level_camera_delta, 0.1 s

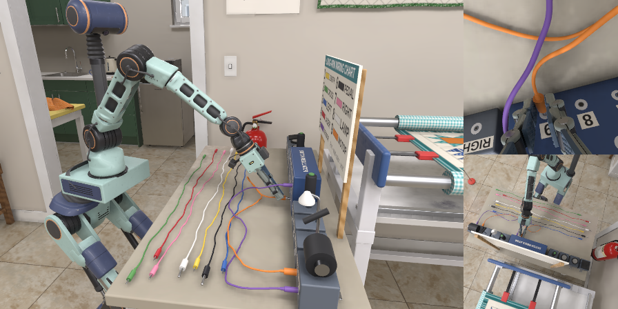R 155 493 946, 57 81 -9, 15 1 99, 15. Base. Camera 548, 0 35 94, 100 0 0

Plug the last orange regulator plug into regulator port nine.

R516498498500500498486 B500500500
